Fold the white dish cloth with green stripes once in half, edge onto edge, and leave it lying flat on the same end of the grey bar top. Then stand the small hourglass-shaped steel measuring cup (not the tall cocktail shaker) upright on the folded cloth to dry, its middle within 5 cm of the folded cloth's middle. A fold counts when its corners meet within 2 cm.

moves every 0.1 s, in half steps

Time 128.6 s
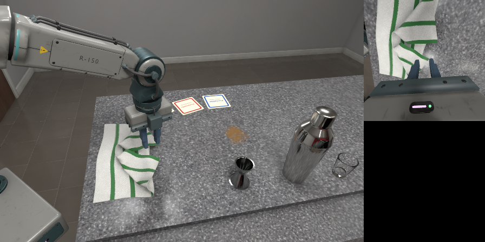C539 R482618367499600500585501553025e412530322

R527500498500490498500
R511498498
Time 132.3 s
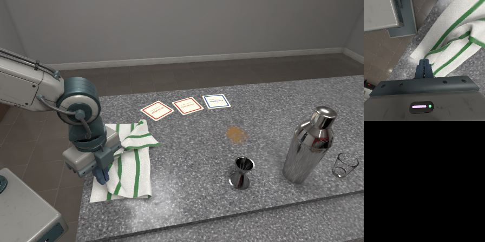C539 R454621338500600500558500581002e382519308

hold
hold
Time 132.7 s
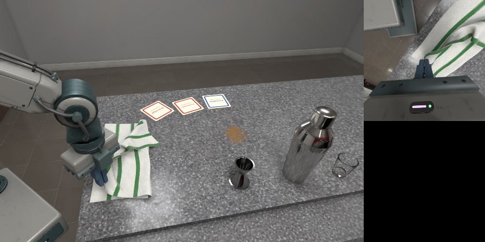C539 R454621337500600501558499582002e382519308

R487516487
R478526477
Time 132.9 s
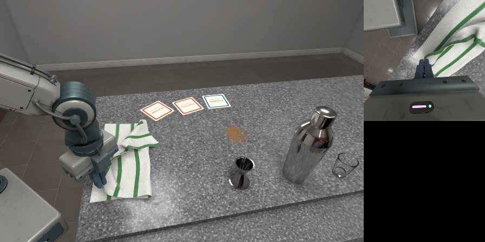C539 R453622336500600500558499582002e381519308

R475532472
R479528475
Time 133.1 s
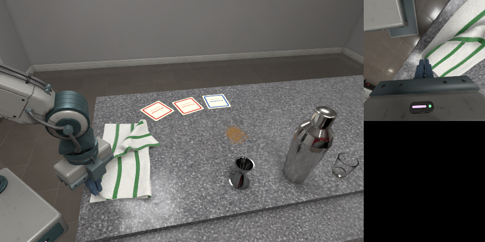C539 R449626333500600501558499582002e380519307

R485518482500500500512
R490508488
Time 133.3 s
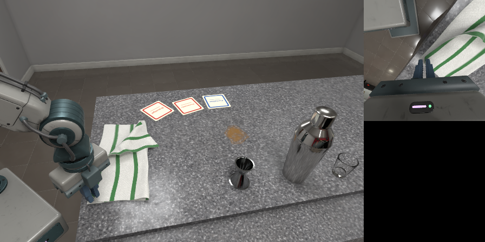C539 R448629331500600501558499582014e379518307

R492500490498500500511
R493486492
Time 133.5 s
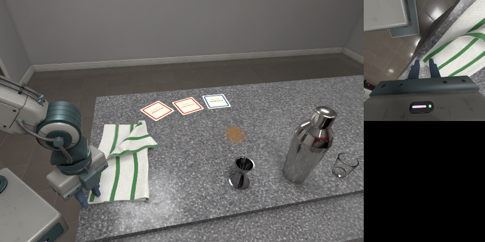C539 R447629330500600500558499582024e378518307

R495476495
R498476498
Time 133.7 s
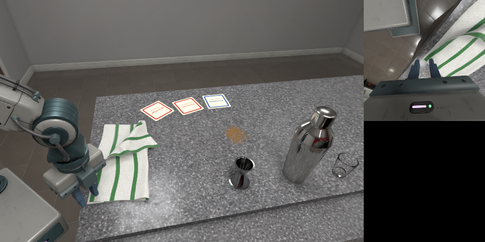C539 R447627329501600500558500582025e376518307

R500478500
R502470502
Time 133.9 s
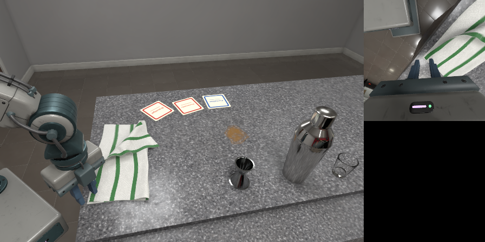C539 R446624329501600500558500582025e374518306

R503462505
R503468505
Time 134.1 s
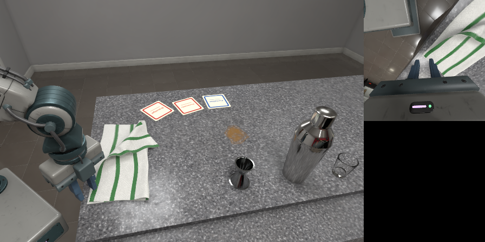C539 R447621329501600500558500582025e372518306

R503478505
R502490502
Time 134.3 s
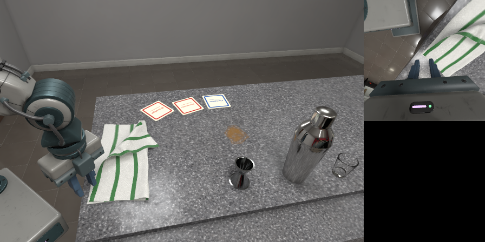C539 R447618330501600500558500582025e372518306

hold
hold
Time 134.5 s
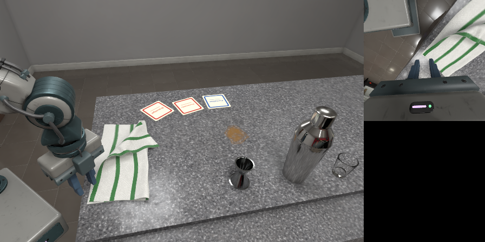C539 R447617330501600500558500582025e372518306

hold
R507500508502504500500
R512500519502512500500
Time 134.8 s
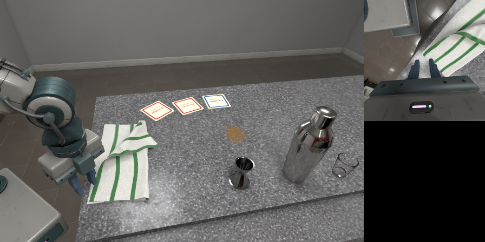C539 R448617331500600500559500581025e372518306

R525500536500524500500
R536500551500534500500
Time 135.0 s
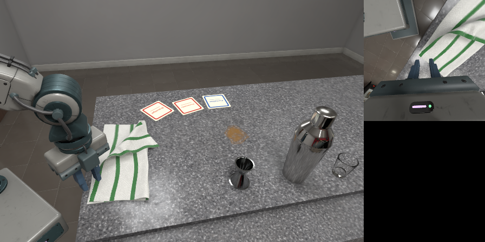C539 R450617334500600500565500576025e375518307

R547502566500544500500
R553502577500552500500
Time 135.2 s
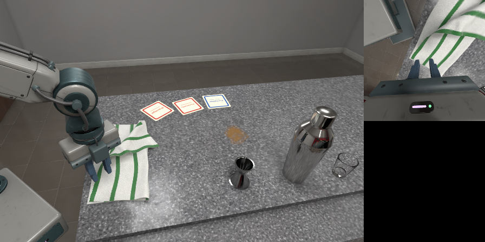C539 R453617339500600500573500568025e382519309

R556502582502554500500
R555502584502556500500
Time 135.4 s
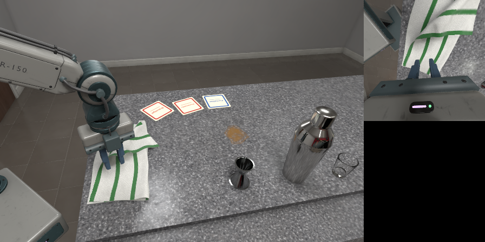C539 R461617350500600500588500548025e391521311

R556502582500556500500
R556502582500556500500e563528549
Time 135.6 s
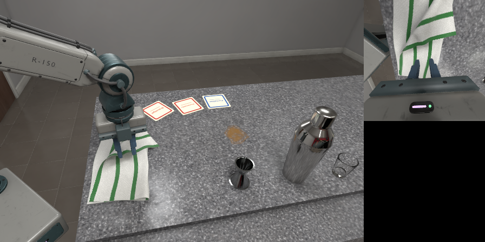C539 R467618359500600500596500528025e399524315

R556500582502556500500
R554500579502554498500
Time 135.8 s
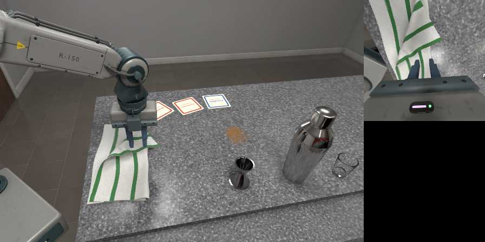C539 R473618368499600500600501507025e405527321

R551502568500548498500
R541502558500540500500
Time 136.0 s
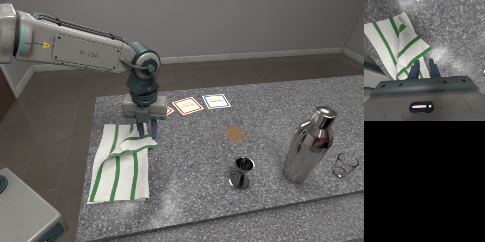C539 R479618376500600499599500489025e411531326

R528500541502528500500
R515500524502516498500
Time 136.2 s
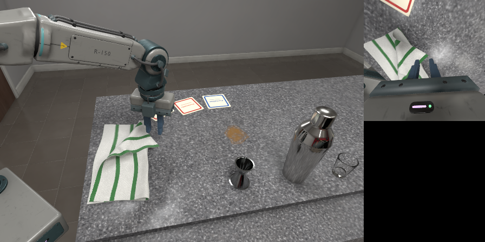C539 R482618381499600500597500477025e415534330

R506498510500508498500
hold
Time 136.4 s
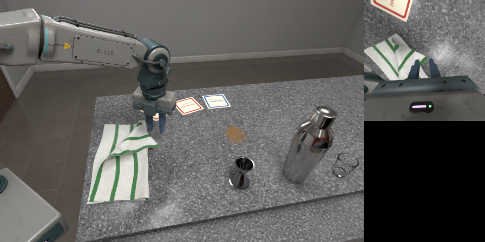C539 R483618383500600500597500474025e415535331

R500500500
hold
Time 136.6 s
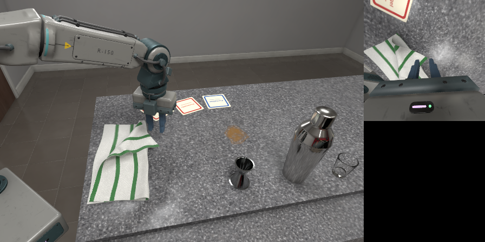C539 R483618383500600500597500474025e415535331

R500502498
R501508496
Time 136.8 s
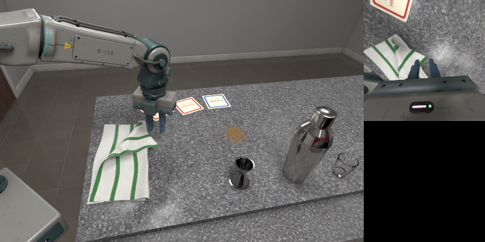C539 R483618382500600500597500474025e415535331

R502520492502502502500
R503536488501506504500
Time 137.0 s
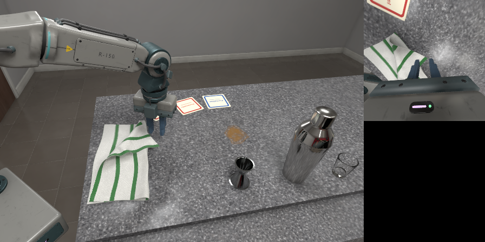C539 R483620382500600500596500473025e416535331

R505548485501508504500
R505546489
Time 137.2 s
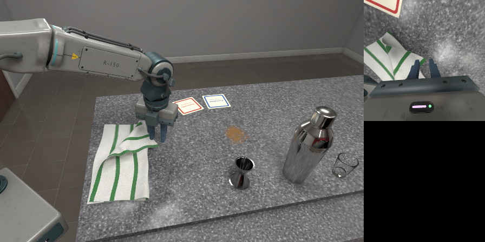C539 R484625380498600500596502470025e418536331

R502536492500504500500
R501526496500502500500
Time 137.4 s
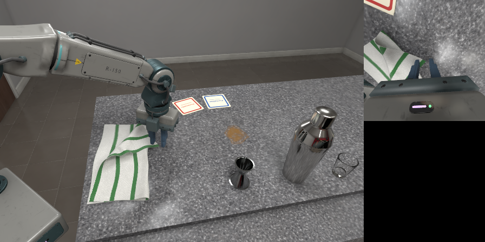C539 R484630379498600501595502469025e419537331

R498520498500500500491
R496512501
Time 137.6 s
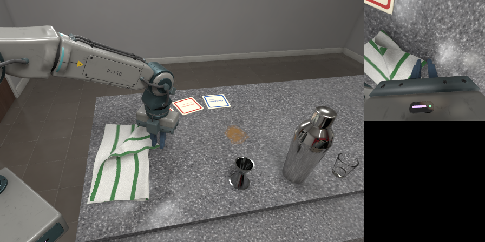C539 R484631379498600501595502469016e419538331

R491506502500500500493
R491506502
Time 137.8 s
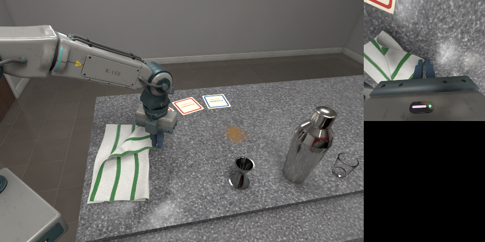C539 R483631380498600501595502469008e419537331

R491506502500500500495
R489506504
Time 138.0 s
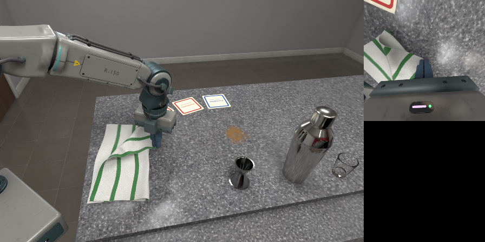C539 R482631380498600501595502469001e418537331

R489506504
hold
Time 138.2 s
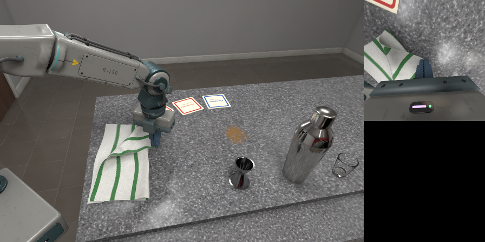C539 R481631380498600501595502469001e418537331

R496506501
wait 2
R491498504500502500500
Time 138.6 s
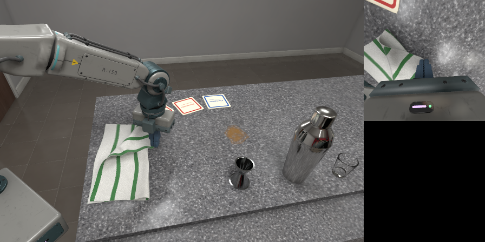C539 R481631380498600501595502469001e418536331

R482488508500504500500
R468466516500506500500
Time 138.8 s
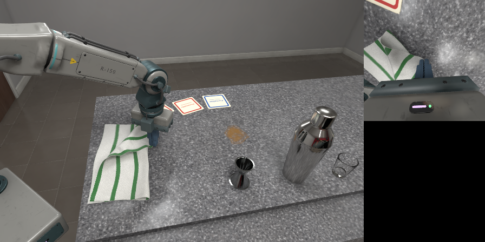C539 R480631381498600501595502468001e416536331

R452446522498508498500
R434442531498512498500
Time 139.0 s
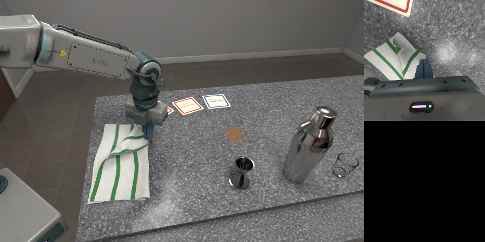C539 R475625383499600500594501465001e412533331

R420448538498514498500
R411470540500520498500
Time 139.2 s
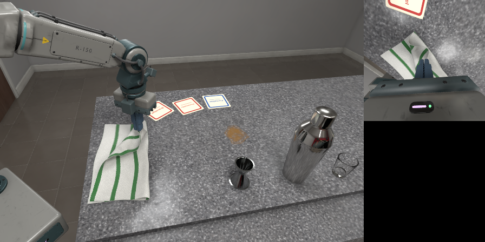C539 R466619387500600500592500460001e406530330

R407494541500524500500
R414510538500522502500
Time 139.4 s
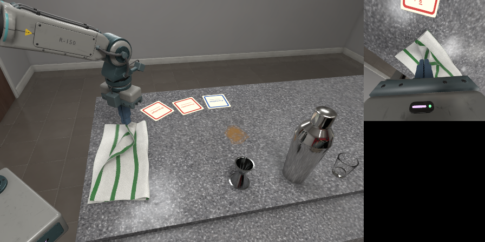C539 R456618392501600500587500452001e400527331

R427518533500518502500
R448516521500512500500
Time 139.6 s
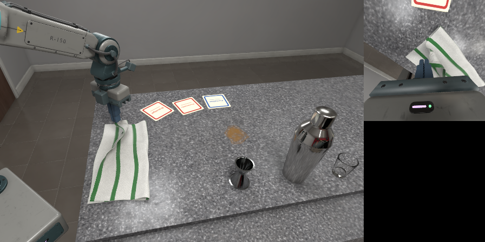C539 R448620396500600500584500446001e397527331

R468508514500508500500
R485504505
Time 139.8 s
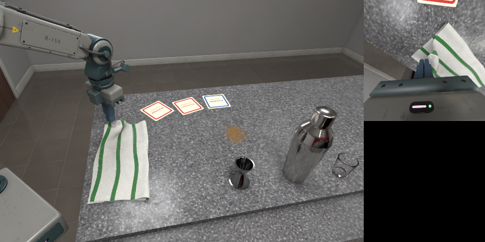C539 R445621397500600499583499444001e396526332

R496502501e493500505
hold
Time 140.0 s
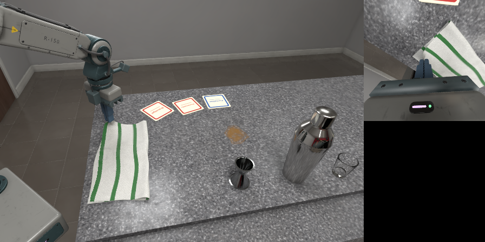C539 R444621397500600499582500443001e395526332

hold
R497508505
